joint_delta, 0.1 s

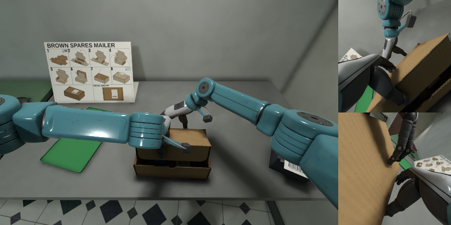R joints 75 11 -80 46 108 -57 -62, 572 -15 865, -3 7 -100, 11 99 7, 82, tips 13 -3 124, 21 94 125, 4 94 125. L joints 84 21 -96 113 35 -84 90, 466 16 930, 4 0 -100, -99 13 -4, 85, tips 15 6 124, 21 -94 126, 4 -94 125. Torso joints 321. Base. Head 0 45. Camera 145 -1 1379, 71 0 -70, 0 -100 0

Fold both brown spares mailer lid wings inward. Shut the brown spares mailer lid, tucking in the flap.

R499500500501500501501493t502507501i501496500m500498500 L478501473517419494534484t499490501i500499500m500500500 B500500500 E501500
